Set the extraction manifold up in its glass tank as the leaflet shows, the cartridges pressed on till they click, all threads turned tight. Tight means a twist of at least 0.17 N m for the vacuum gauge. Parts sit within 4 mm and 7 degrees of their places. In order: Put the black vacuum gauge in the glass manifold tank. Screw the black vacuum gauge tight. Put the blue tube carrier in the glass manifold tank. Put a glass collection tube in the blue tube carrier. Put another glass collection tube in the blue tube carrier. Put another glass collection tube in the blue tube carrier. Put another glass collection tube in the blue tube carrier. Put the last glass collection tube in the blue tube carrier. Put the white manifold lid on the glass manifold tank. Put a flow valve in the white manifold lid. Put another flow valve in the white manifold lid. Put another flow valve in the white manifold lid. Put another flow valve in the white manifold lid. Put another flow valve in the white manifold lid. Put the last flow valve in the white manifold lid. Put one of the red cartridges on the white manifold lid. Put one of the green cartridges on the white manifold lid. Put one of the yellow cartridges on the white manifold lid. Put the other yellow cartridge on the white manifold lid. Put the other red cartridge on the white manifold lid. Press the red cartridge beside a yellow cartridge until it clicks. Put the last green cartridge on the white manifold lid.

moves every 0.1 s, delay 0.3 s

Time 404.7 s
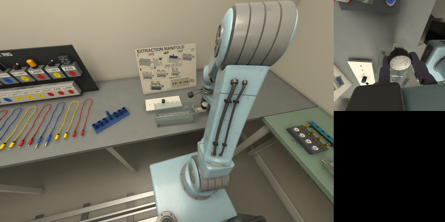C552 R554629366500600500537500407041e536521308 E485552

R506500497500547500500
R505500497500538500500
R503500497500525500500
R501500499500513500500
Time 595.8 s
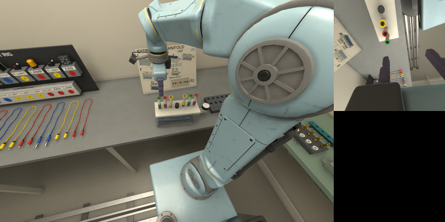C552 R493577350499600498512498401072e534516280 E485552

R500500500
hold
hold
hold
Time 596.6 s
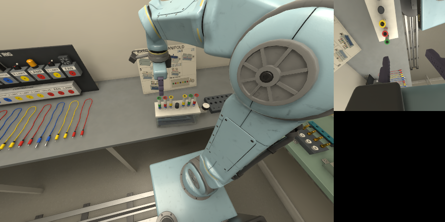C552 R493576350499600498512498401072e534516280 E485552

done
